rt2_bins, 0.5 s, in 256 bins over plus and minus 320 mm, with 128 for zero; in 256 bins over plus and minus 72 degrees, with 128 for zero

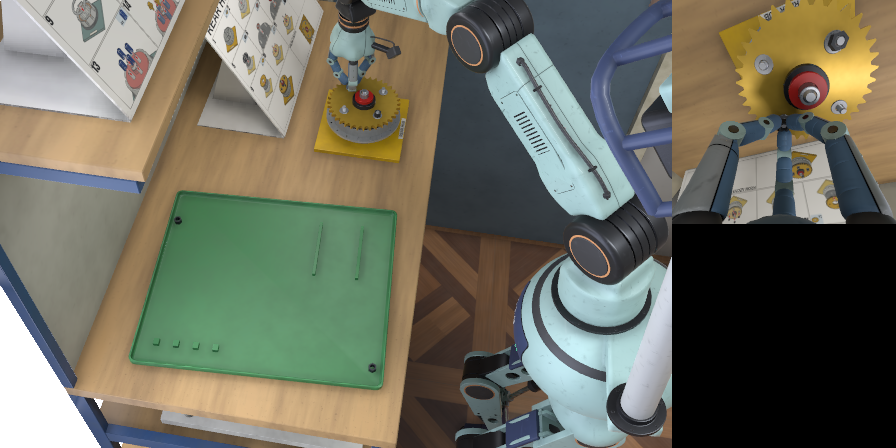R 459 -417 97, 1 0 -100, 74 67 1, 8, tips 0 -12 146, 11 5 145, -10 6 146. Base. Camera 290 795 1255, 9 -59 -81, -98 -17 1

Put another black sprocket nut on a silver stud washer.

0 128 128 128 128 128 24 255 128 128 128 128 128 128 128 128 128 128 128 128
